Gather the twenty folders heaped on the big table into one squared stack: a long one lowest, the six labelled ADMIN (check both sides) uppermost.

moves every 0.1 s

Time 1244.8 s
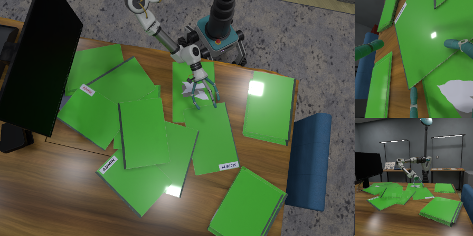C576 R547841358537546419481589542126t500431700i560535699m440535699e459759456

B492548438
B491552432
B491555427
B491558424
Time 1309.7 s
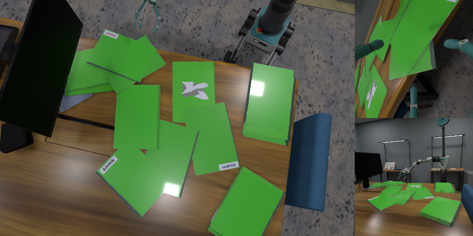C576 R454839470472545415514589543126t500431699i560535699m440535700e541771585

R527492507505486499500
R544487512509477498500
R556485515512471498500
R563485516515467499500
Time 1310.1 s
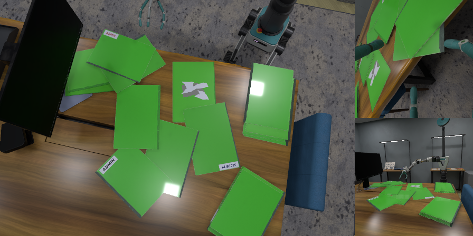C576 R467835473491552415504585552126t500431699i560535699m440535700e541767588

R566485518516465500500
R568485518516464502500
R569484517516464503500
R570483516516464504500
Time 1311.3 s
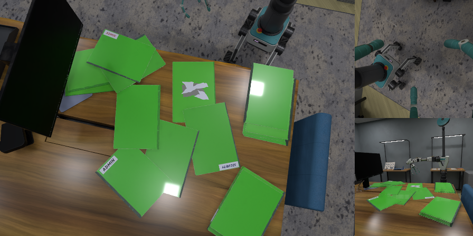C576 R535822491542587476424549542126t500431699i560535699m440535700e541758591

hold
hold
R502500500500499500500
hold
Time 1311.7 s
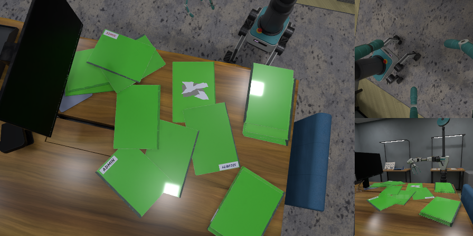C576 R538821492542588479421547538126t500431699i560535699m440535700e541757590

hold
B502499500
B509496500
B520491500
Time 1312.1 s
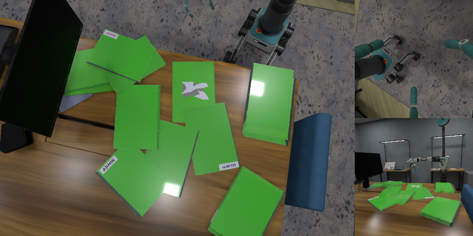C576 R537821491542588479420547538126t500431699i560535699m440535700e540757589

B530486499
B539481499
B546478499
B552476499
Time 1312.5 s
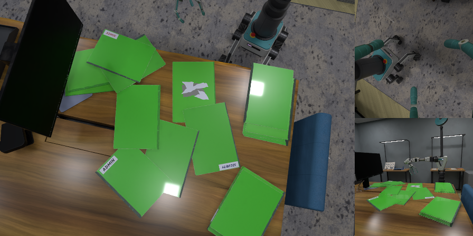C576 R522821481542588479421547538126t500431699i560535699m440535700e525757579

B556475499
B559473499
B559473499
B558474499
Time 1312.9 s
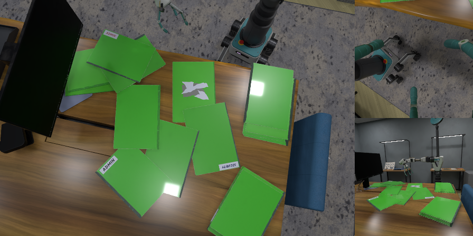C576 R499821465542588479421547539126t500431699i560535699m440535700e502757564

B554475499
B549477499
R503499501 B543480500
B535484500
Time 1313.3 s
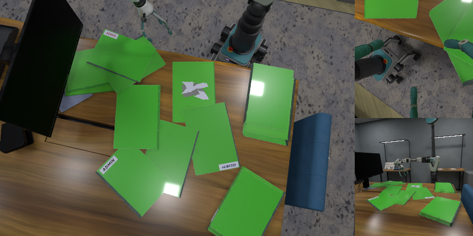C576 R478821452542588479421547539126t500431699i560535699m440535700e482757550

B525489500
B515493500
hold
hold
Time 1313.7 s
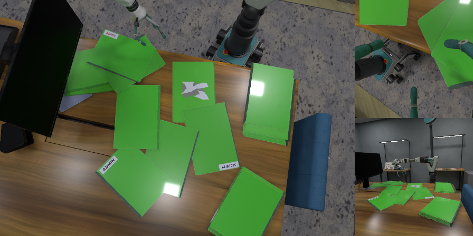C576 R472821447542588479421547539126t500431699i560535699m440535700e476757545

R503501500 B500500500
R505509495
R507520489
R511531483
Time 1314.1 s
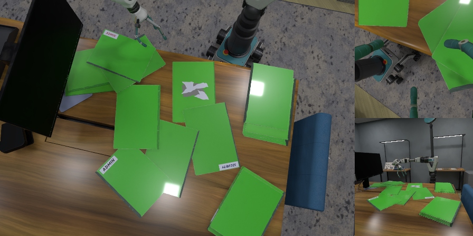C576 R473823445542588479421547539126t500431699i560535699m440535700e475758544

R514538478
R516542476
R516542477500499500500
R512536483499498501500
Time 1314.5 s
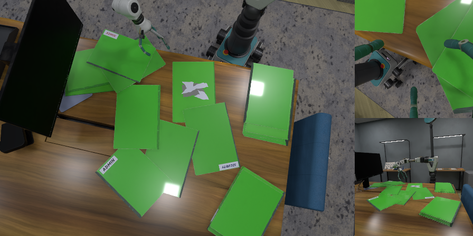C576 R478837438543588480421547538126t500431699i560535699m440535700e473760537

R508530489498496502500
R504523495497495502500
R502518499497495502500
R502511500498496501500
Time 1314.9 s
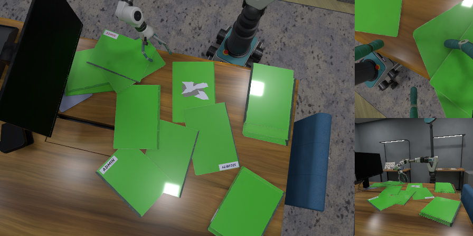C576 R479845435542588480418547533126t500431699i560535699m440535700e473762534

hold
hold
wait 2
R501501500
R500501500499500500500
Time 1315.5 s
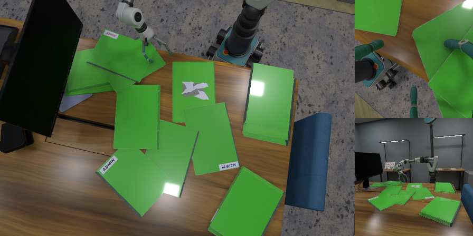C576 R479847435542588480417547531126t500431699i560535699m440535700e473763534

R498501501
R496501502
R495501503
R494501503
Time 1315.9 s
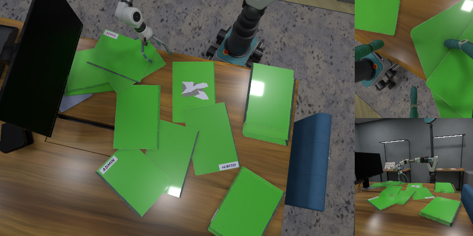C576 R478847435543588479417547531126t500431699i561534699m440535700e473763534

R494500504
R495500504
R496500505500499501500i499501501
R496500505
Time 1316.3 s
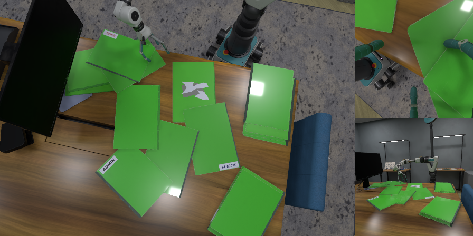C576 R476847437542588479417547530126t500431699i560534700m440535700e473763535

R495500505500499500500
R495500505500499500500
R495501505501499500500
R495501505501499500500
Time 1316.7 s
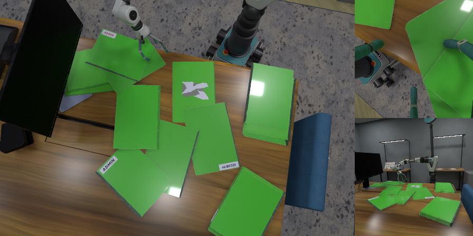C576 R474847438543588480417547529125t500431699i560533700m440535700e473763535

R495501505
R495500505500499500500i500503499
R495500505500499500500
R495500505501498500500
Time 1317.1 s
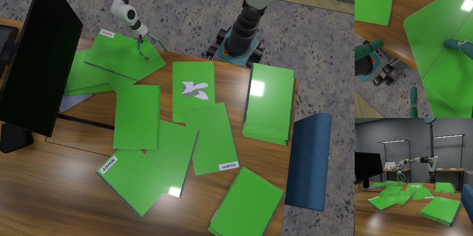C576 R472847440543588481416547528125t500431699i559534699m440535700e473763535

R495500504i501503500
R495500504
R495500504500499500500i501503500
R495500505500499500500e499497497
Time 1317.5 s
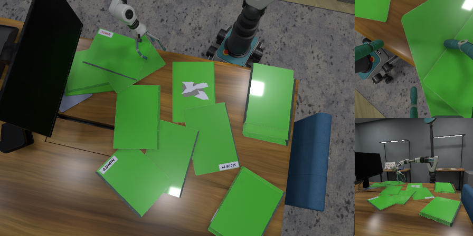C576 R470847441543588482416547527126t500431699i560535700m440535700e473763535

R495501505501499500500
R495500504501499500500
R496500504
R495500504500499500500
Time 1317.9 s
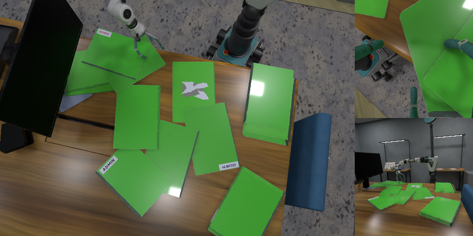C576 R468847443544588483416547526126t500431699i560534699m440535700e473762534

R495501504500499500500
R495501504
R495501504501498500500
R495500505
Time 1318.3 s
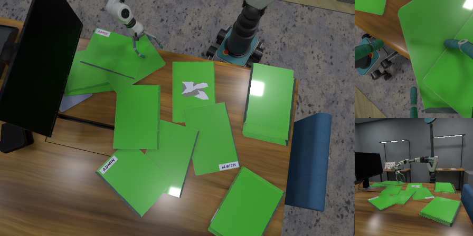C576 R466847444544588484415547524126t500431699i560534699m440535700e473762534

R495500505
R495500505500499500500
R495501504i500504500
R495501504500499500500
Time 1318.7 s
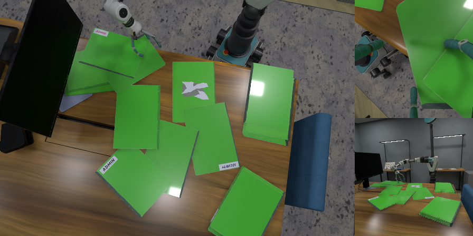C576 R463847445544588484415547523126t500431699i560534699m440535700e473762534

R495501504501499500500
R495500505501499500500
R495501504501499500500
R495501504500499500500
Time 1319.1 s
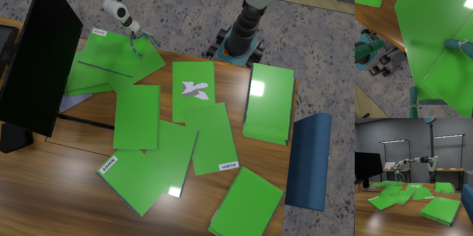C576 R461847447545588485414547522126t500431699i560534700m440534700e473762534

R495501504500499500500
R495501505500499500500i499504500
R495501505
R495500505500499500500
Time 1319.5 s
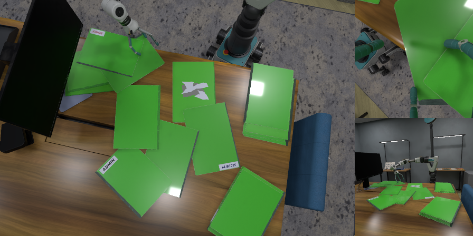C576 R459847448545588485414547520126t500431699i560535700m440534700e473762534

R494500505500499500500
R494500504500499500500
R495501504500499500500
R496501504500499500500i500502500
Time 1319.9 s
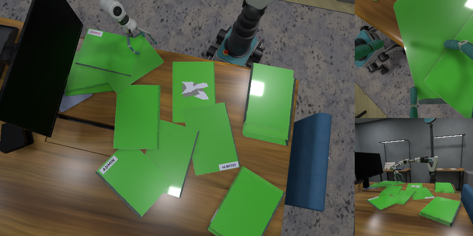C576 R457847449545588485414547519126t500431699i560536700m440534700e473763534

R495501504500499500500
R495501505500499501500
R495501504500498501500
R495500504
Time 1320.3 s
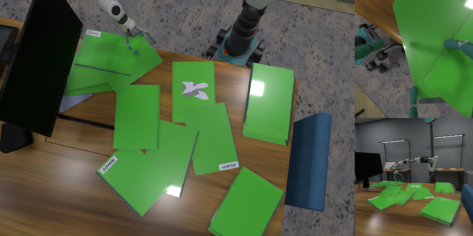C576 R455847451545588486413547517126t500431699i560535700m440534700e473763534

R495500504500499500500
R494500504500499500500
R494501504500499500500
R495501504500499500500i500502500
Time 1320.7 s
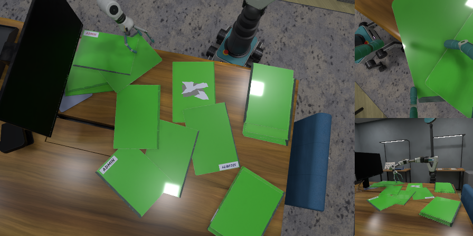C576 R453847452545588486413547516126t500431699i560535700m440534700e472763533

R495501504500499500500
R495500504500499500500
R495500504
R495500504500499500500i500502499
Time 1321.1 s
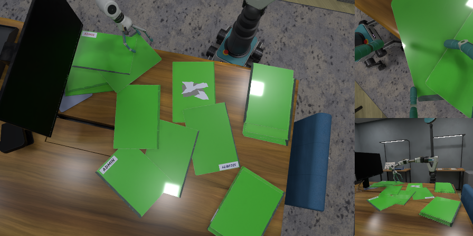C576 R451847453545588487413547515126t500431699i560535700m440534700e472763532

R494500504500499500500m500501499
R494500504
R495500503500498500500i501501500
R495500503m500502500
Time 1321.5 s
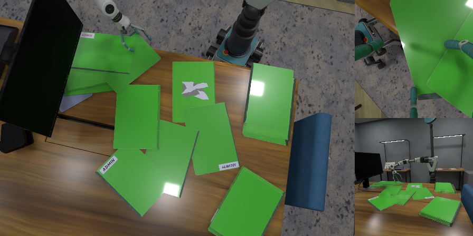C576 R448847455546588487413547513126t500431699i560535699m440534699e472763531

R495500503
R495500503500499501500
R495500504
R495500504500499500500i500500501
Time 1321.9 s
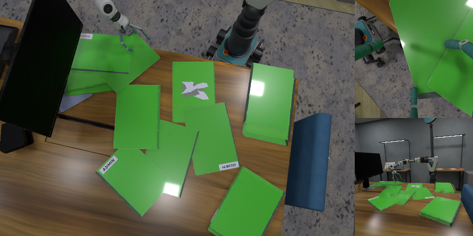C576 R446847456545588488412547512126t500431699i560535699m440535699e472763531

R494500504500498500500m500501501
R494501503
R494501503
R496501503501499500500
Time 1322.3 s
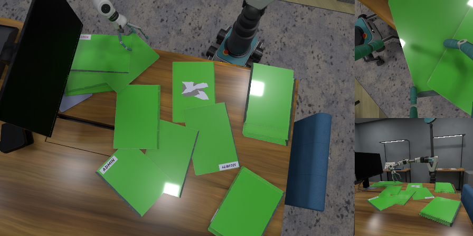C576 R444847457546588489412547511125t500431699i560534700m440534700e472764529

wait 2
Ri500503499m500503499
R501500501
hold
Ri500503500
R500498500500501500500m499502500
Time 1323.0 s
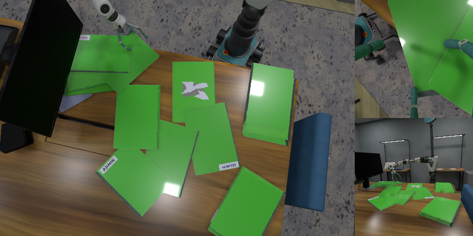C576 R443847457546588490412547510126t500431699i560534699m440535699e472764528

R499487500502504500500m499501500
R496476497503509499500
R493474485502517495500m500499500
R490481473500525491500i500499500e498500480
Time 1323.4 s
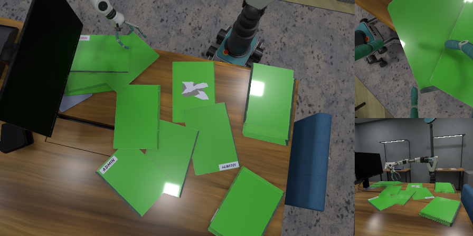C576 R442841455547588487415548520127t500431699i560536699m439536699e472763528

R489491462497530489500i500498500m500499500
R488497457495533488500
R489500455493534489500
R489502455491534489500
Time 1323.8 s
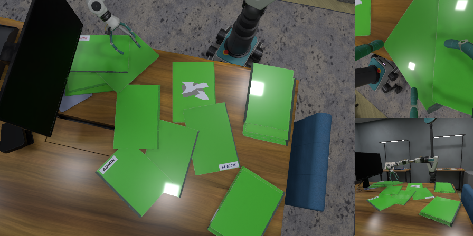C576 R438838440550580466434560545127t500431699i560535699m439535699e471765522

R490503455490534490500
R490503455489534491500
R491503455488535492500
R492503455487535493500
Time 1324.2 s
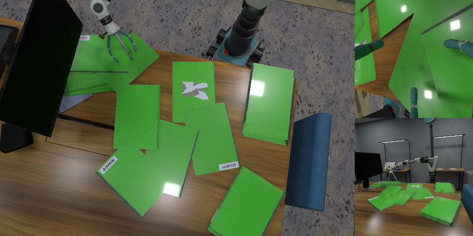C576 R433838423539569440462572558127t500431699i560535699m439535699e472769526

R492503454487535495500
R493502453486534496500
R494502452486534498500
R494503453486533499500
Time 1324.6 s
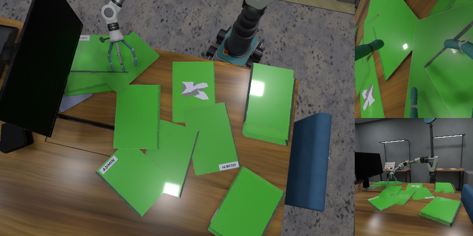C576 R429838405515557419490582556127t500431699i560535699m439535699e473773532

R495503459488530500500
R497503468490524500500
R499502481494516501500
hold
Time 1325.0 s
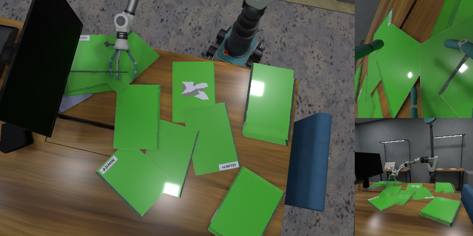C576 R425839393490547412506588546127t500431699i560535699m439535699e474778533

hold
hold
hold
hold
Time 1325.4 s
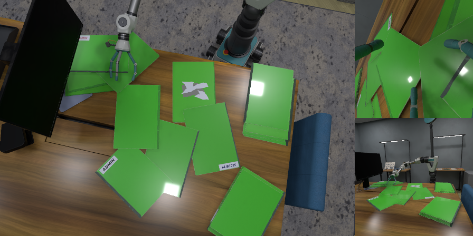C576 R425839392487546412506589545127t500431699i560535699m439535699e475779533

B498498500
B491493500
B483487500
B474480500
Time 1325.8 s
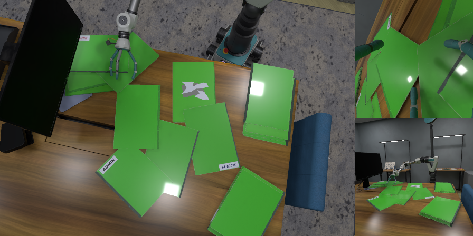C576 R425838396487546412506589545127t500431699i560535699m439535699e474779538

B467474499
B460469499
B455466500
B451463500
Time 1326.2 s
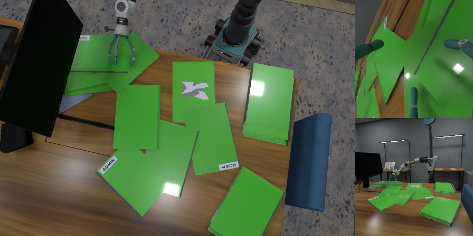C576 R421839418487546412507589545127t500431699i560535699m439535699e471779559

B449461499
B448460499
B448461499
B450462499
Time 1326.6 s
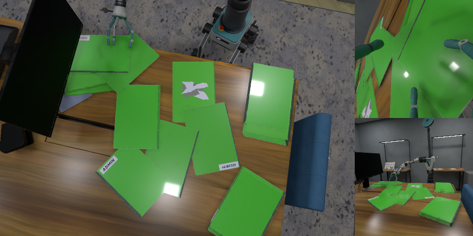C576 R417839447487546412507589545127t500431699i560535699m439535699e468779588

B453465499
B458468499
B464473500
B471478500
